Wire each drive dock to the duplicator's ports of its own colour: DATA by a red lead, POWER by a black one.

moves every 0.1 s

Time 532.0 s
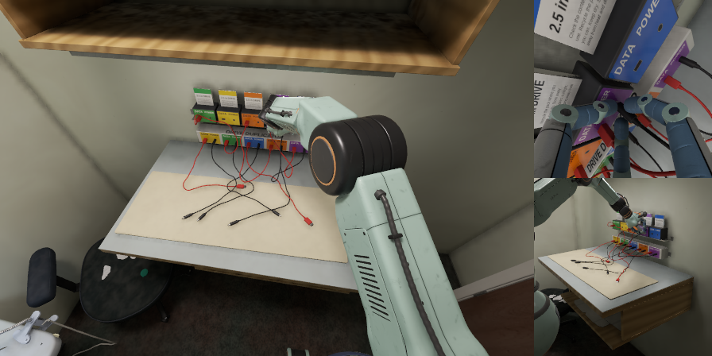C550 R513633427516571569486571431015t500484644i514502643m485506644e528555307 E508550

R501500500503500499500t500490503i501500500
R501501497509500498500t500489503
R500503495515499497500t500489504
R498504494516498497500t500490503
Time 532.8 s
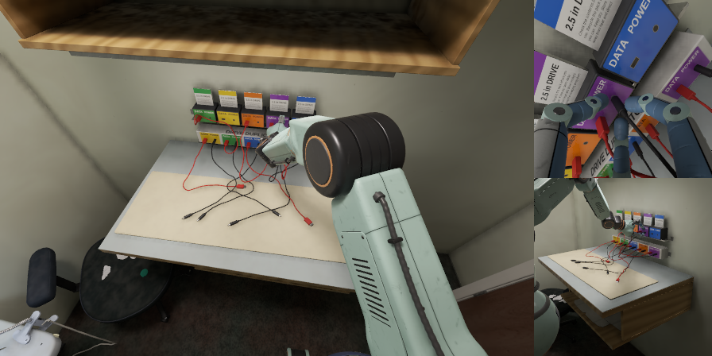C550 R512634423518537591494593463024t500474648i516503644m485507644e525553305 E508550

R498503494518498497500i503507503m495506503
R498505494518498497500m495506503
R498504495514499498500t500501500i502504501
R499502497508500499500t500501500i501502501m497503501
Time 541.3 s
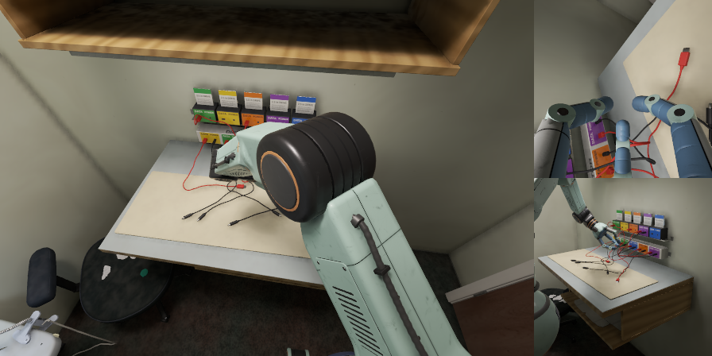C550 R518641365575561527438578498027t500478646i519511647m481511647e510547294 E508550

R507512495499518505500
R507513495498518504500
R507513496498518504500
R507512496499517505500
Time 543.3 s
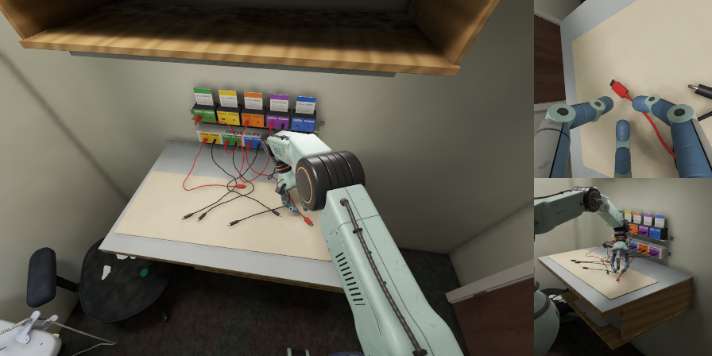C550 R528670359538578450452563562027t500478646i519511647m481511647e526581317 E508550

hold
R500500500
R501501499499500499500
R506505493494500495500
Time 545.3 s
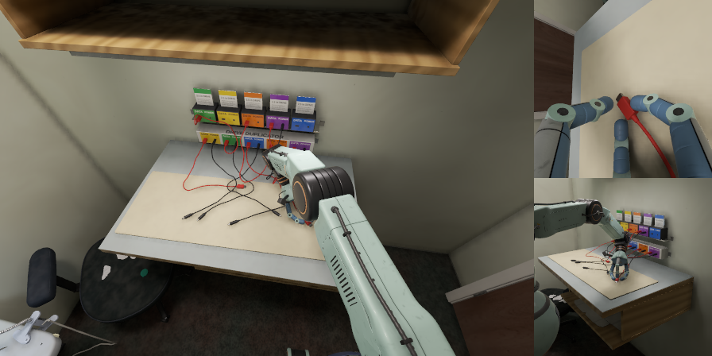C550 R533678352546565439461576552026t500478646i519508646m481508646e526594319 E508550

Ri499507501
Rt500504501i495502501m505502501
Rt500509500i495500500m505500500
Rt500505500i494499500m506499500
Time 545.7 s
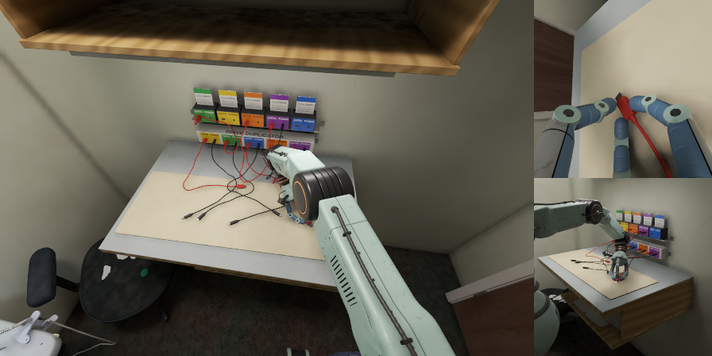C550 R533678352546565439461576552018t500484647i516507647m484507647e526594319 E508550

Rt500505500i494499500m506499500
Rt500503499i495500498m505499498
Rt500510495i486494492m514494492
Rt500516490i477490485m523490485
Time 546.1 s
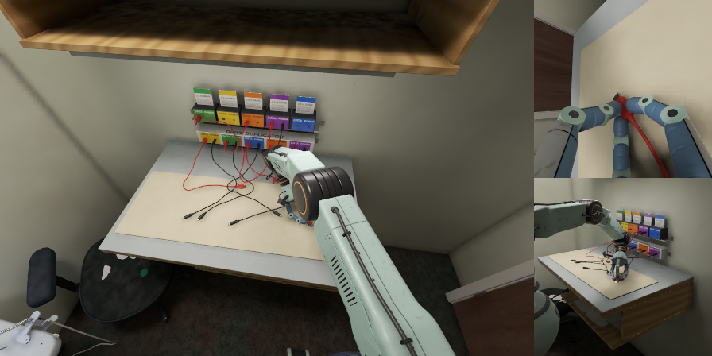C550 R533679352546564439461576552008t500492644i514504645m487504645e526594319 E508550

Ri477490485m523490485
Rt500510494i475491484m525490484
Ri474490482m526490482
Ri473490482
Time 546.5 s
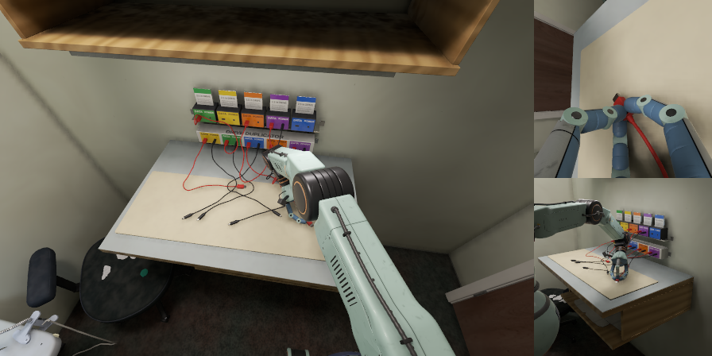C550 R533679352546564439461576552005t500496641i513502645m487503645e526594319 E508550

Ri473491482
R500498500t500508495
R500496500i474492483m525491483
R500493500t500507496m525492483
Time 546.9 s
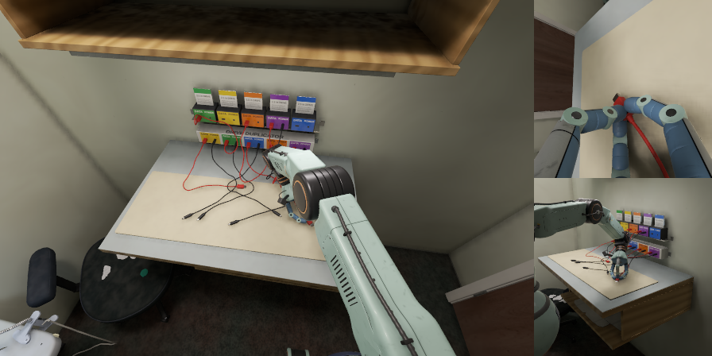C550 R533678352546564439461576552004t500496641i513502645m487503645e526593319 E508550

R500490500
R500486500
R500483500
R500482500i474493483
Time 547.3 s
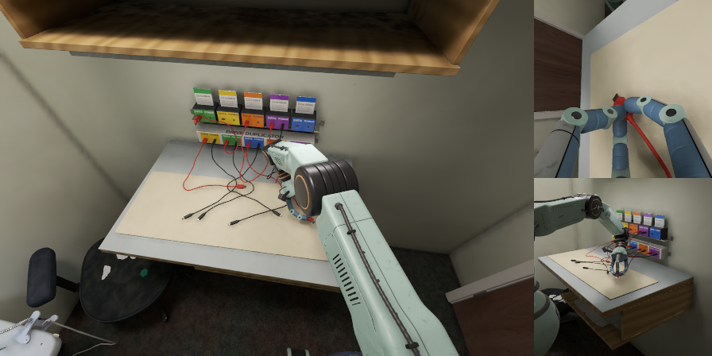C550 R533671352546565439461576552005t500496641i513502645m487503645e526588318 E508550

R499483500
R500489500
Rt500506497i473493483m526493484
hold
hold
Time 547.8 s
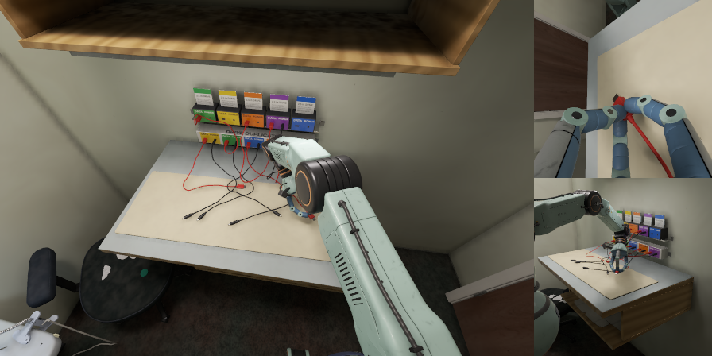C550 R533667352546564439461576552004t500496642i513503645m487503645e526585317 E508550

Ri474494483
R499499500500499500500t500505497i475495484m525494484
R497490498500493500500i475495485m524494485
R494480496500487499500t500504498
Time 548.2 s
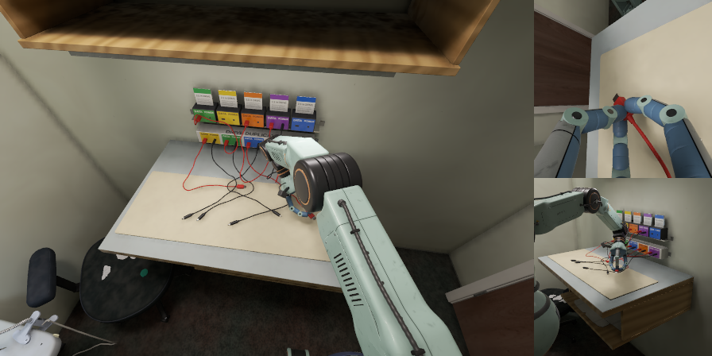C550 R533665351550564442458576549005t500496641i513503645m487503645e525582317 E508550

R492475495500483499500i474494484m525494485
R491475496500482500500
R491475498500481500500i475495485m524495485
R492476500500481499500t500503498
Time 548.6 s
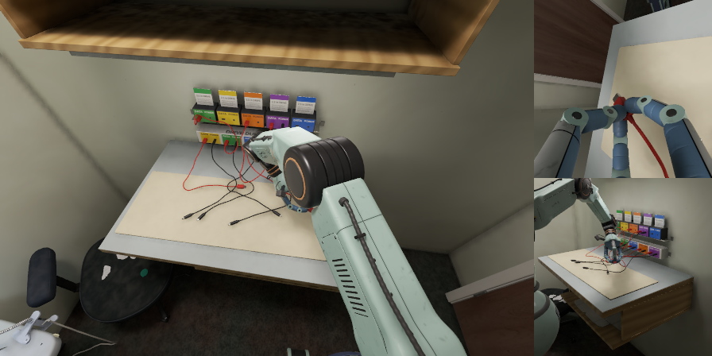C550 R530654350564564458447577536005t500496642i513503645m487503645e519568311 E508550

R491476502500481499500i475496485
R491476503500481499500
R491476505500481499500i474495483m526494484
R491477506500481499500t500504498i473494483m526494483
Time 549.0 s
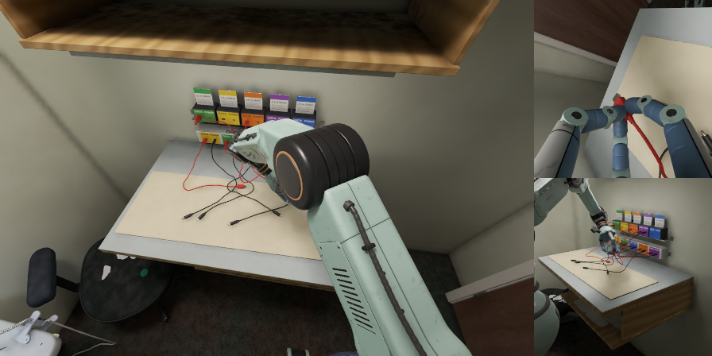C550 R526644353574563479440577519005t500496641i513503645m487503645e515557304 E508550

R491479507500482499500m527494483
R491479509500482500500
R491479511500481500500
R492480512500481499500t500503499m526494484
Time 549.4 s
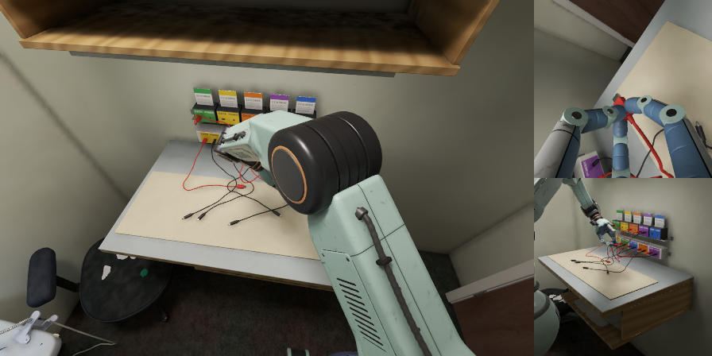C550 R522634358578563500437578502005t500496642i513503645m487503645e513548297 E508550

R494483514500481499500i473495484
R494485517500481499500m526495484
R496489520500481500500t500502499i474495484m525495484
R498492522500481500500t500501499i475496484m525495485
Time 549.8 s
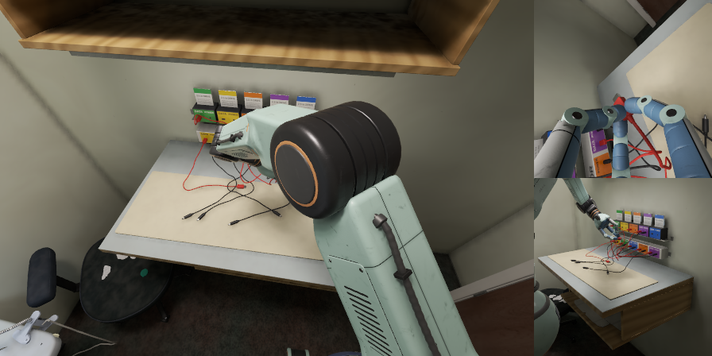C550 R521629366575563522440578484005t500496642i513503645m487503645e514542293 E508550

R500495522501481499500t500501500i475496485m524496486
R501497523501481499500
R501500524500481500500i473495484m526495484
R502501524500481500500i474496485m525495485
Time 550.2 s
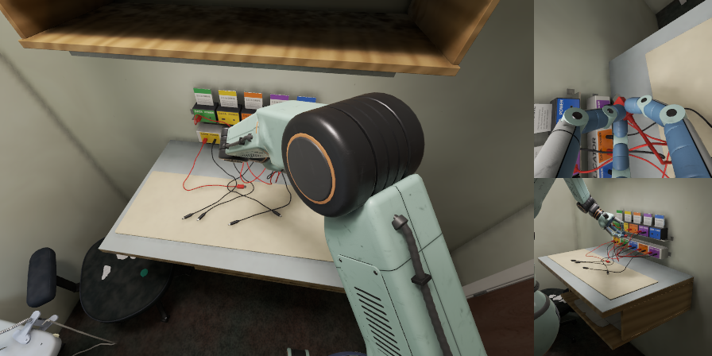C550 R521628377566562542447578468005t500495642i513503645m487503645e517539291 E508550

R503501524500480500500t500501500i475496486m524496486
R503501523501481500500t500499500i475497486
R502501523501481500500i476497486
R503502523500481499500t500499501m523497487
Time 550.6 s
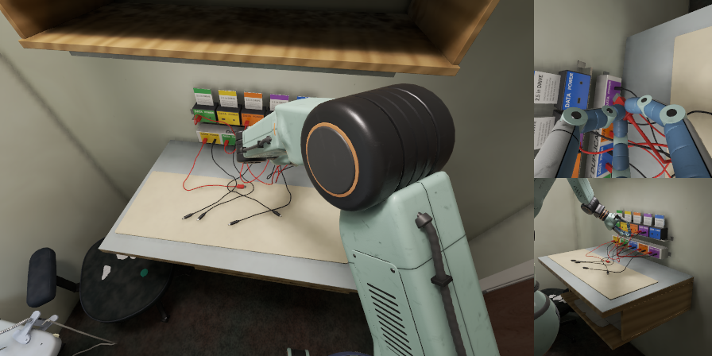C550 R521628388552561559458579455005t500495642i513503645m487503645e521537291 E508550

R503501524500480499500t500501500i473495483m526495484
R504502524500480500500t500502499i472494481m527494482
R504502524500481500500i474496484m525495485
R504502524501481500500t500501500m525496485
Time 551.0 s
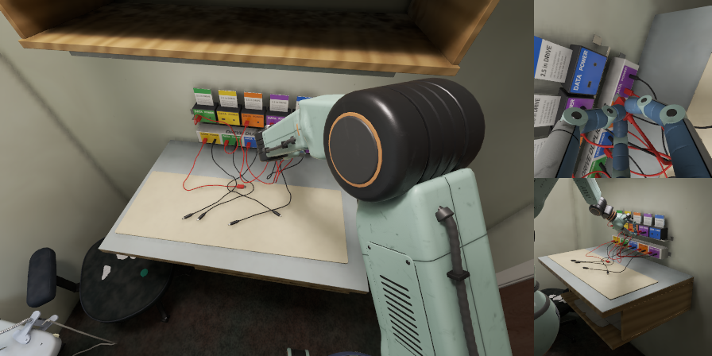C550 R523629399533561572474579445005t500495642i513503645m487503645e527536292 E508550

R504503524501481500500m526496484
R505503524500481500500i473496484m526495484
R506504527500483500500
R506504528500487500500t500499500i474496484
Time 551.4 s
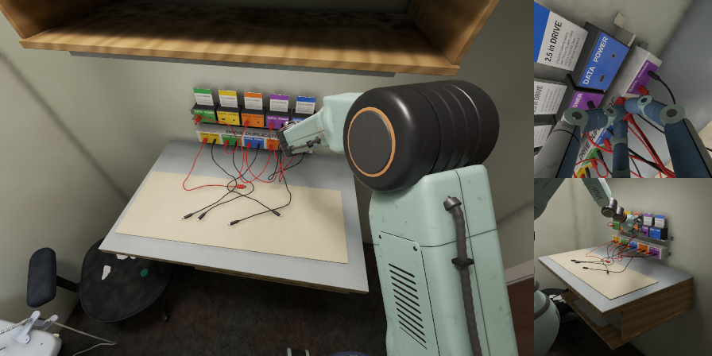C550 R524631408516561578488579440005t500495642i513503645m487504645e534537296 E508550

R505505528500492500500i474497485m525496485
R504504526i475497485
R503502517t500501500i472495482m528494482
R501500506t500502499i470494480m529493480
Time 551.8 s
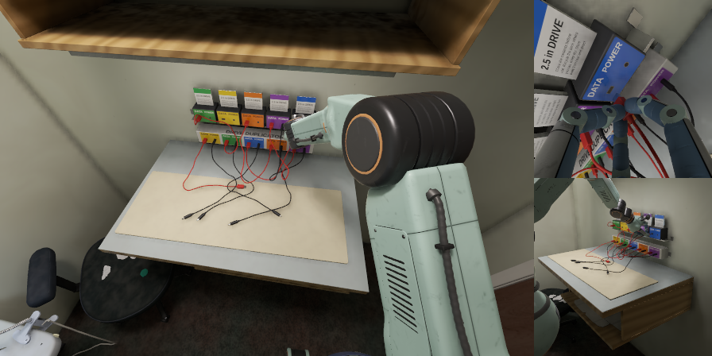C550 R526633418510561579492579439005t500495642i513503645m487503645e536543301 E508550

Rm529494481
R500499500501500500500i471495482m528494482
Rt500501500
R500500500
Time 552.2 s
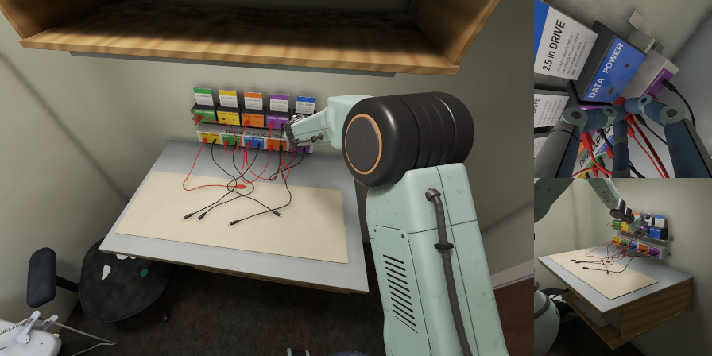C550 R526632419510560579492580440005t500495642i513503645m487503645e536543301 E508550

hold
Rm528495482
R500500502499500500500
R501500505498499501500i472496482
R501500507t500500501m527495483
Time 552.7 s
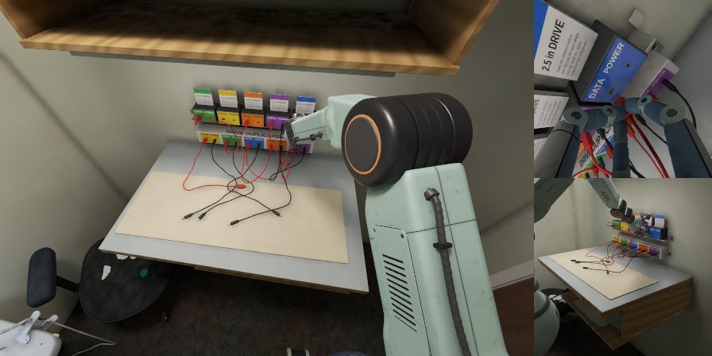C550 R526632419509562578492579439005t500495642i513503645m488503645e536544301 E508550

R501500506
R500500505i472496483
R501501503t500499501i473497484m526496484
R501501503t500498501i474497484m525497485
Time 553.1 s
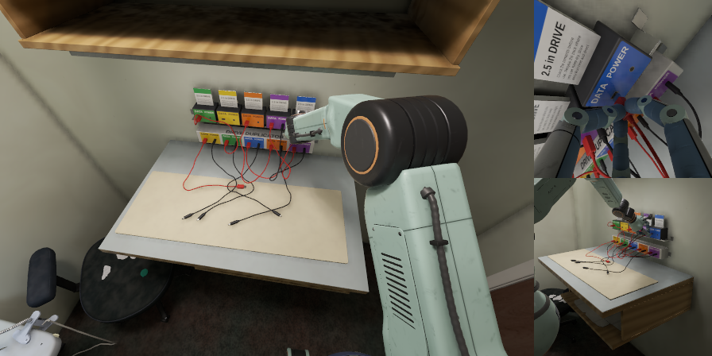C550 R526633422509562578492579439005t500495643i513503645m487504645e536545302 E508550

R500500503t500497501i474498485
R500499503i475498486m524497486
R500499504t500499500i475497485m525497485
R501500505t500511493i478491486m522491486
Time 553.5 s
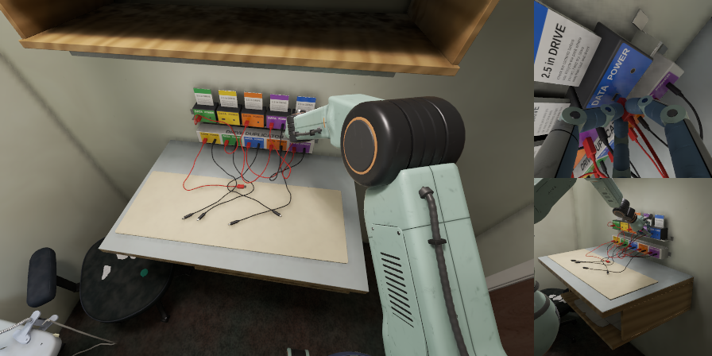C550 R526632422509562578492579439007t500492644i513504645m487504645e536546303 E508550

R501501506t500513492i475489484m524489484
R501501508t500512492i473488481m526488481
R501501509i471488480m527487480
R501501509
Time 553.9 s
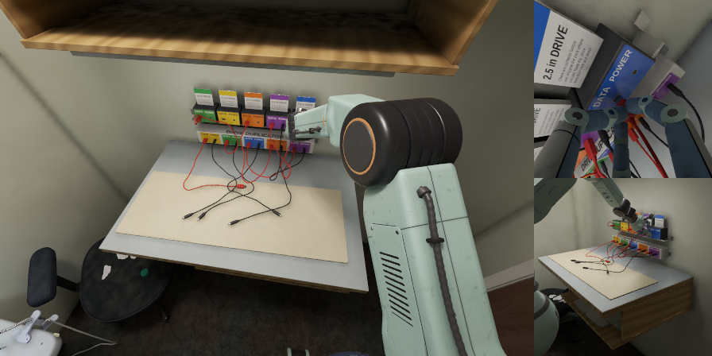C550 R526632424509562578492578438003t500497640i513504644m488503644e536547304 E508550

Rt500509494i470488479m529488480
Ri469487478m530488479
Rt500510494i469487477m531488478
Rm531488477
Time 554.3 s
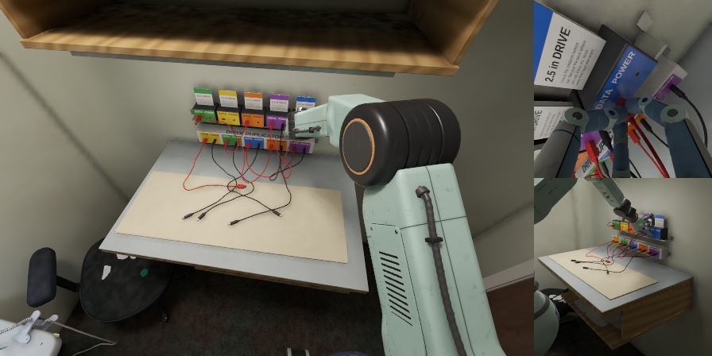C550 R526632424509562578492579439003t500498640i513504644m488504644e536547304 E508550

R501503505502500503500
R501504505504500506500
R502504505504500505500t500508495i469488478m531488478
R501504505503500501500
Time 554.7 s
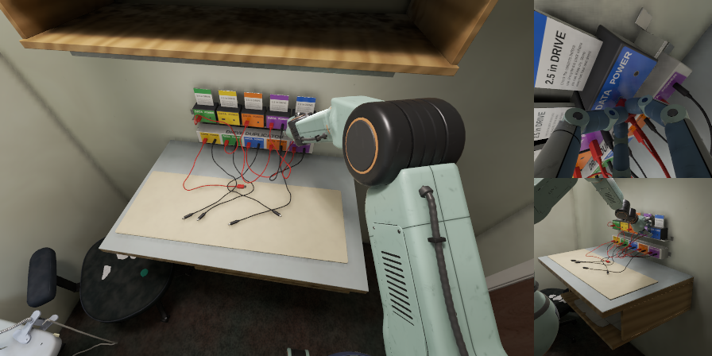C550 R527632425506558581488581442003t500498640i513504644m488504644e537547304 E508550

R500503506499500495500
R500502507495500490500
R500502506494500490500t500507496i469489478m531490478
R500502504495500494500
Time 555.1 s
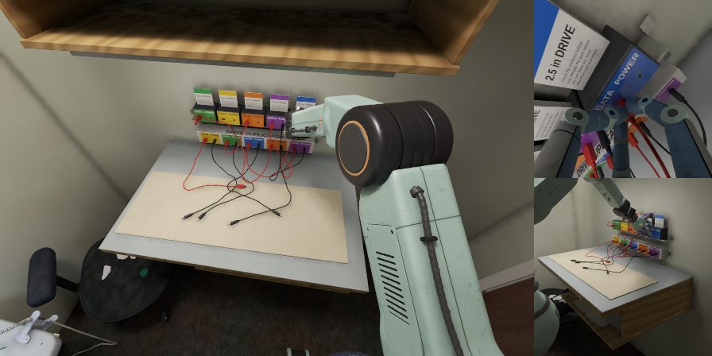C550 R527632425513562577497578438003t500498640i513504644m488504644e536548305 E508550

R501502505497500500500
R502502505502500505500
R502503504507500509500
Rt500506497i469489479m530491479
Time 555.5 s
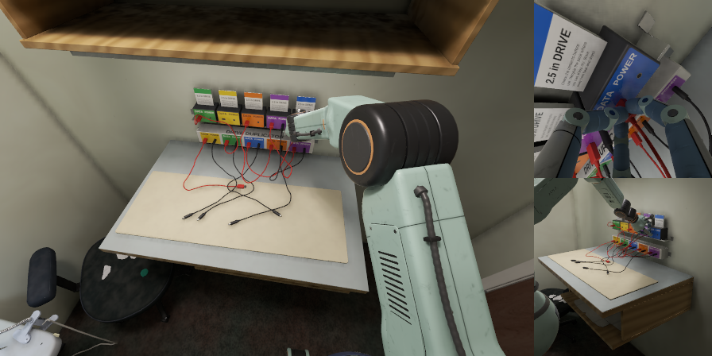C550 R527632425508559580491580441003t500498640i513504644m488504644e537548305 E508550

R501503506500500500500
R501503506498500497500
R500503506498500498500t500504498i470490480m530491480
hold
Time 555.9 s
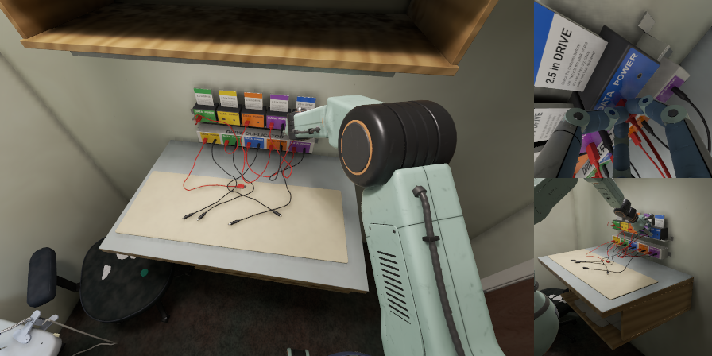C550 R527632426509561579492579440003t500498640i513505645m488504644e536548305 E508550

Rt500503499m529492481
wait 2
R501502503t500501499i471491481m529493481
R500501501
R500500500t500501500i472491482m528493482
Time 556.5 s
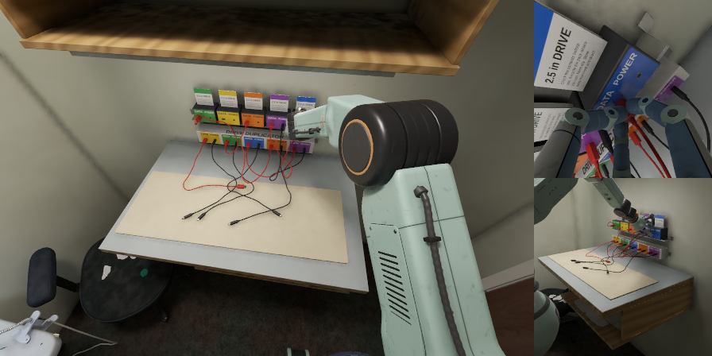C550 R527632425509561579492579439004t500498640i513505645m488504644e536547304 E508550

R500500498i471491481m529493481
Rt500502499i469490478m531492479
Ri470491480m530494480
R500500501t500501499i471492481m529494481
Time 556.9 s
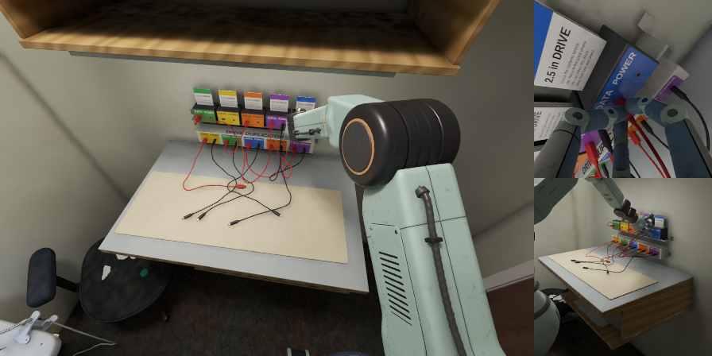C550 R526632424509561579492579440004t500497641i513504645m488504644e536547304 E508550

R500500503
R501500503t500501500
Ri469491478m532492478
Rt500502499i468490476m532492477
Rt500501500i470491479m531493479
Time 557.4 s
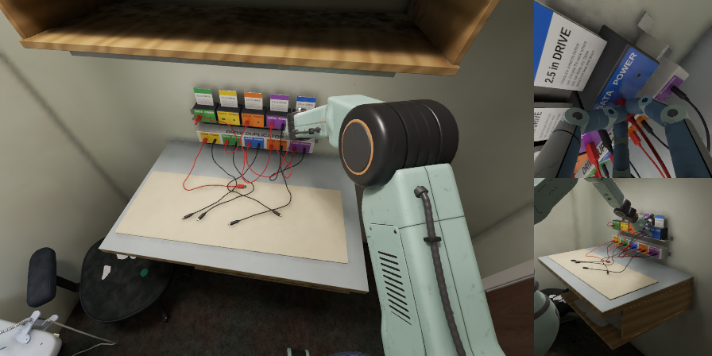C550 R527632425509561579492579439004t500497641i513504645m488504644e536547304 E508550

Rt500490503i487498492m512499492
Rt500483505i510506498m490506498
Rt500477505
R500500501t500494502i510505498m490506498
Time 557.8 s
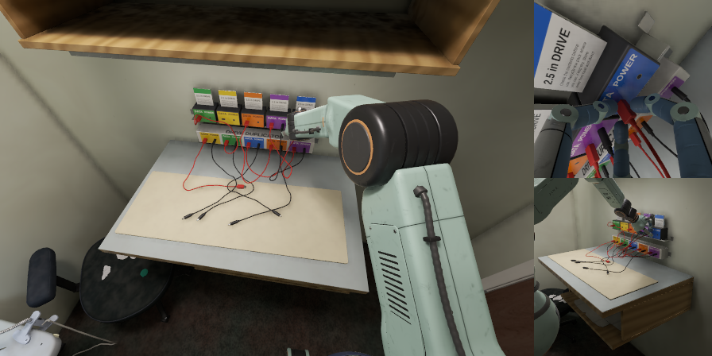C550 R527632425509561579492579439024t500483644i520509642m480509642e536548304 E508550

Rt500502501i508504501m492504501
Rt500507500i502501502m498501502
Ri499499502m501499502
Ri497499502m503499502
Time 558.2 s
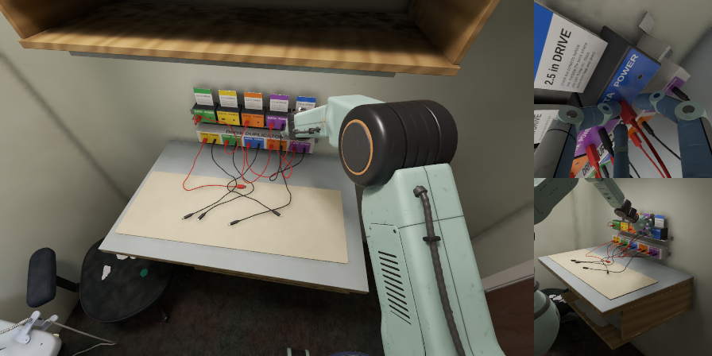C550 R527632425509561579492579439025t500489644i524510644m477510644e536548304 E508550

Ri497500502m503500502
Rt500501500i497501502m503501502
hold
hold
hold
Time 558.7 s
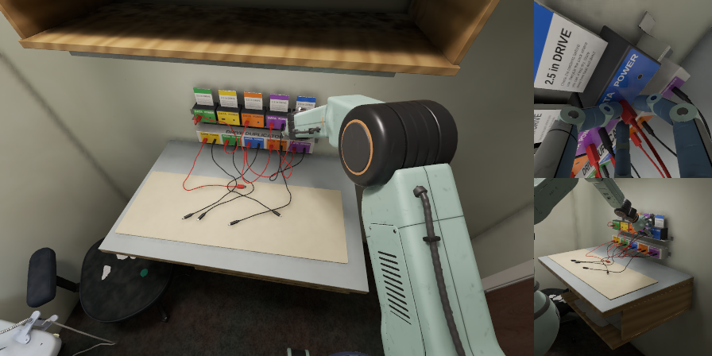C550 R527632425509561579492579439021t500491644i521511646m480511646e536548304 E508550

R499497496t500488503i498500501m502499501
R498494492
R497491485
R497487478
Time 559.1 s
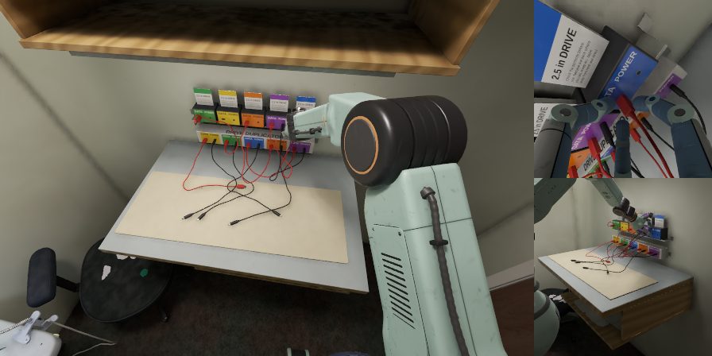C550 R526630422509561579492579440027t500480647i519511647m481510647e536544301 E508550

R495485469
R494486461
R493490456
R492493457499500500500
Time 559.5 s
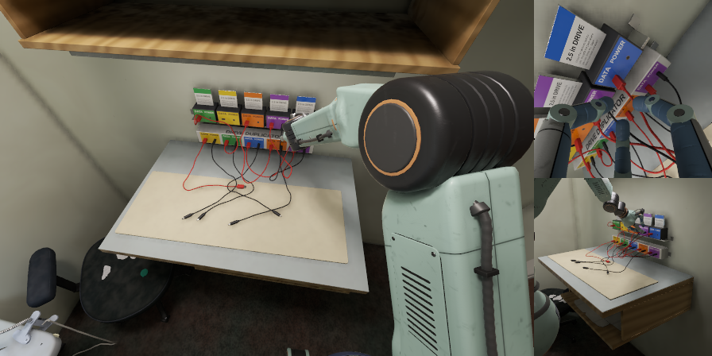C550 R523624406509561579492580440027t500479647i519511647m482510647e536532291 E508550

R495497472
hold
hold
R501501501
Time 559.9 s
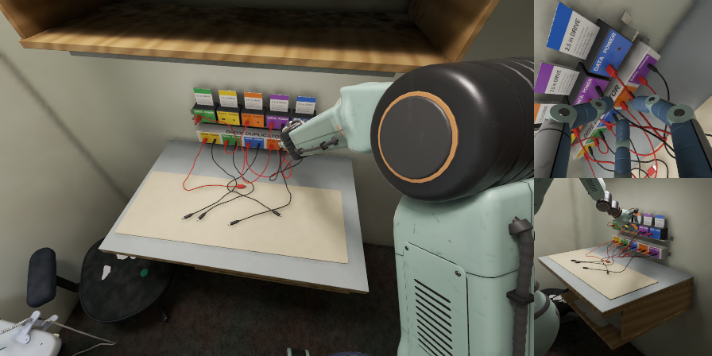C550 R522623399509561579492579439027t500479647i519511647m482510647e536529287 E508550

R500500498t500501499i498499499m502499499
R496502488499498500500t500505498i494496497m506497497
R491503479498496499500t500501500i499499500m501500500
R490503476496492497500t500504499i494496498m506497498
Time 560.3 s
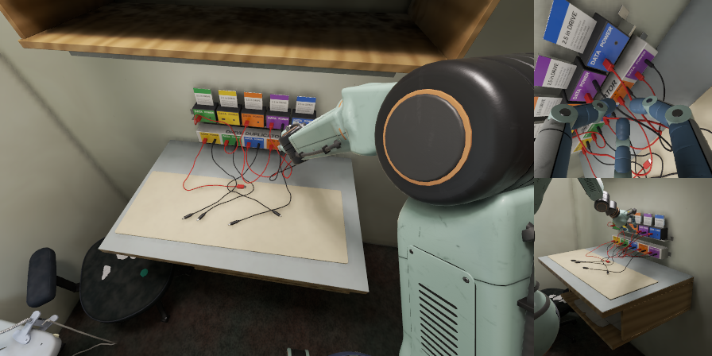C550 R520624394507562578495578438020t500482646i515509646m485509645e536527284 E508550

R491503477494487495500t500508496i489493494m511494494
R492503478493485495500t500499501i501501501m498501501
R493504479493485496500
R492504479494484496500
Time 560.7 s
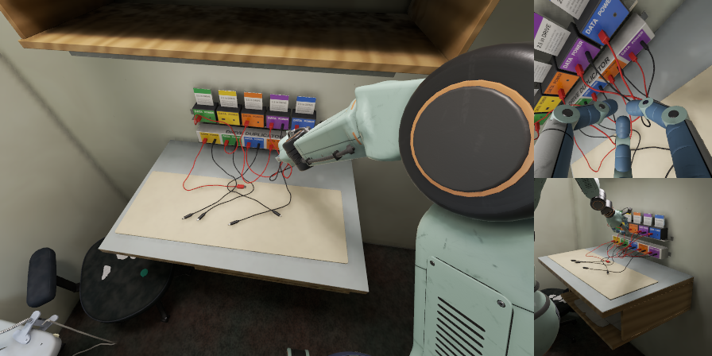C550 R516626384496569572513572432016t500483646i513508645m487508645e538523279 E508550

R492503478494484496500
R492504477494484496500
R491504479495484496500
R491506479495483496500
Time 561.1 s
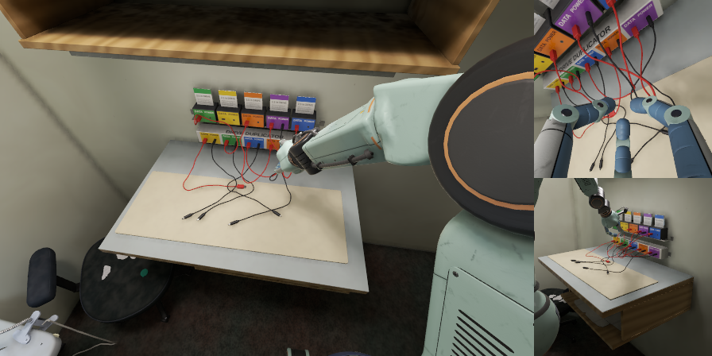C550 R511627375484575564534565432022t500481647i516509647m484509646e540520275 E508550

R489508479494482497500
R488510480495482498500
R488512482495482498500
R487514485496482498500
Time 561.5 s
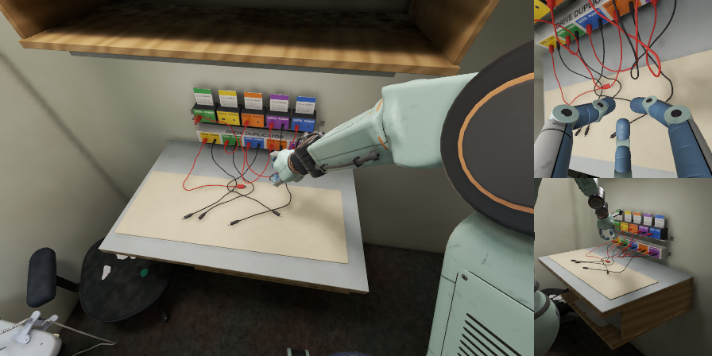C550 R506631366472580552554558440022t500481647i516509647m484509646e541519274 E508550

R487516486495482498500
R486517489495482499500
R486518491496482500500
R486519492496481500500
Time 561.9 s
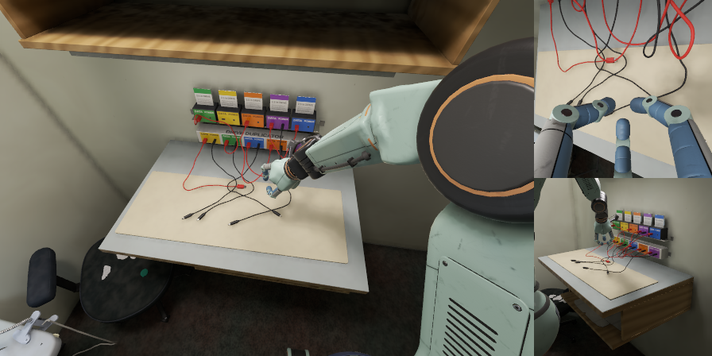C550 R499638360461584538570554453022t500481647i516509647m484509646e540523279 E508550

R486519492496481500500
R486518492497482501500
R485519492497482501500
R486519493497482502500
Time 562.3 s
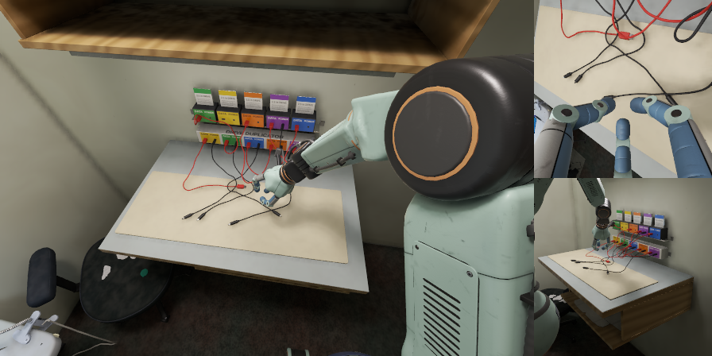C550 R493646357452585522580552471022t500481647i516509647m484509646e538529287 E508550

R486519494497482503500
R486519495498482503500
R486520495498482503500
R487521495499482504500
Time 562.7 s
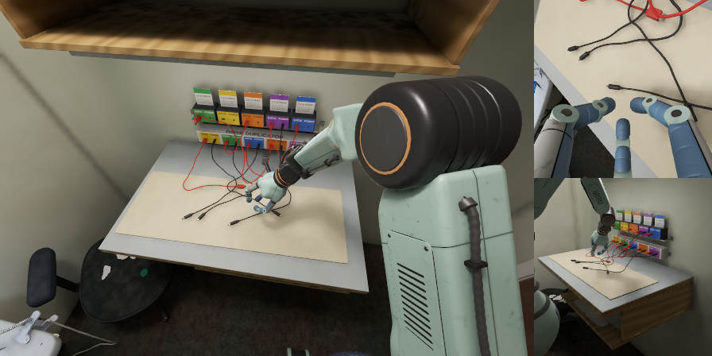C550 R486655354445584505583555492022t500481647i516509647m484509646e536537296 E508550

R487522497499482504500
R487522498499482505500
R487523499499483505500
R488523500500486505500
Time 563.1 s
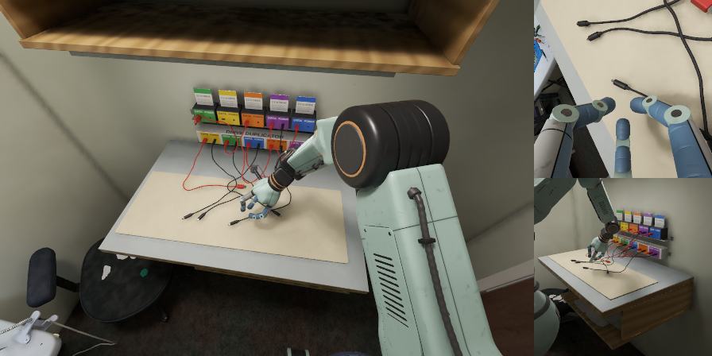C550 R481664352441580488579560513022t500481647i516509647m484509646e533549305 E508550

R489521500500490504500
R493513500500494502500
hold
hold
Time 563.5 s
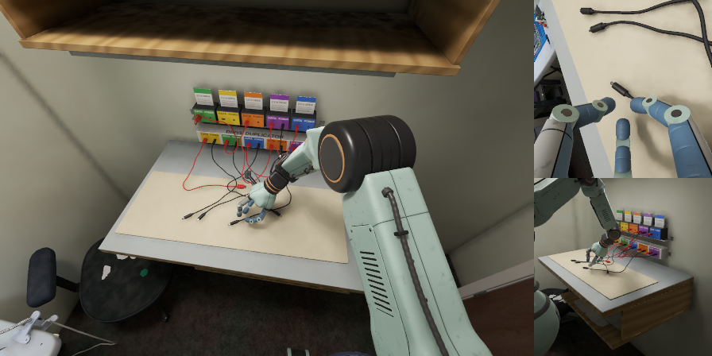C550 R477670352440578482575563522022t500481647i516509647m484509646e531556309 E508550

hold
R493504499498498506500
R485509497496494512500
R483511496496493513500
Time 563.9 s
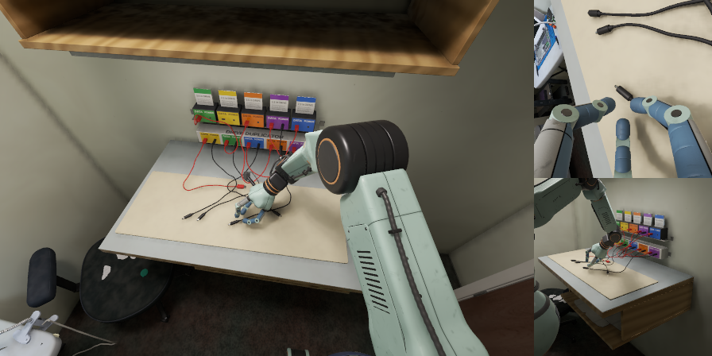C550 R474672351434572477568570523022t500481647i516509647m484509646e531561311 E508550

R485509497497495510500
R489509497498498506500
R492510497
R496509499
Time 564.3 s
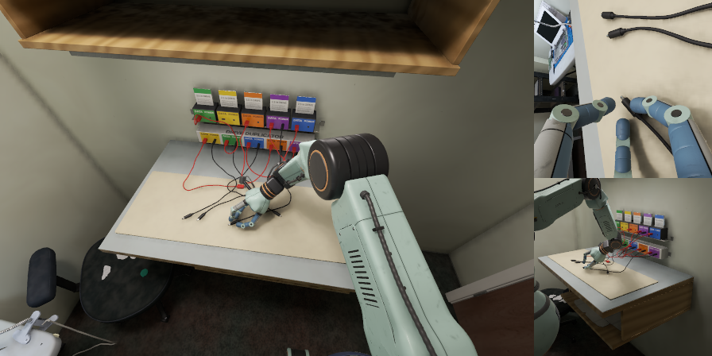C550 R469676350429564472560577523022t500481647i516509647m484509646e530569314 E508550

R499509500500500500500
R500507500
R500506500
hold
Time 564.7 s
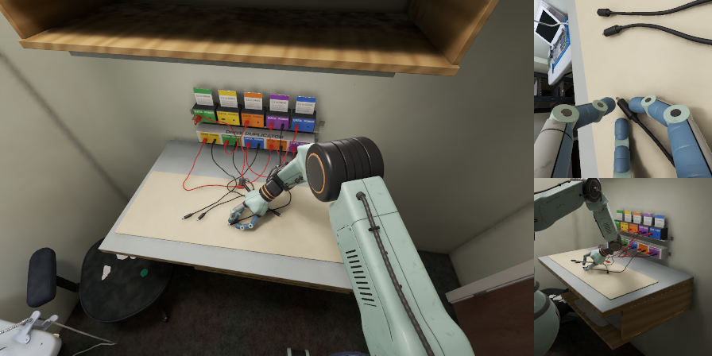C550 R468678350428564472560577524020t500481647i516507646m483507646e529571315 E508550

Ri501503501m500503501
Ri501505501m500505501
hold
Ri501506501m500506502
